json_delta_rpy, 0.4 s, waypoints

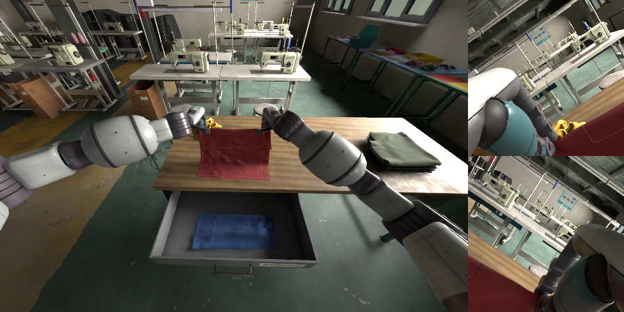R 840 -157 1020, 46 2 -89, 89 4 46, 0, tips 21 45 154, 30 62 155, 4 59 154. L 848 158 1021, 47 -4 -88, -88 8 -47, 0, tips 19 -49 153, 29 -63 155, 3 -60 154. Base. Head 0 45. Camera 183 0 1472, 71 0 -71, 0 -100 0

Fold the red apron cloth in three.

{"right": {"position": {"x": 29.1, "y": -0.6, "z": -34.1}, "rotation": {"roll": 0.0, "pitch": 0.2, "yaw": 0.0}, "thumb": {"thumb_x": 5.6, "thumb_y": 41.6, "thumb_z": -18.9}, "index": {"index_x": -2.0, "index_y": -26.3, "index_z": -12.6}, "middle": {"middle_x": 3.1, "middle_y": -10.0, "middle_z": -5.8}}, "left": {"position": {"x": 28.5, "y": -0.3, "z": -33.3}, "rotation": {"roll": 0.0, "pitch": 0.3, "yaw": -0.1}, "thumb": {"thumb_x": 6.9, "thumb_y": -36.2, "thumb_z": -17.3}, "index": {"index_x": -0.6, "index_y": 25.1, "index_z": -12.3}, "middle": {"middle_x": 3.2, "middle_y": 11.4, "middle_z": -6.4}}}
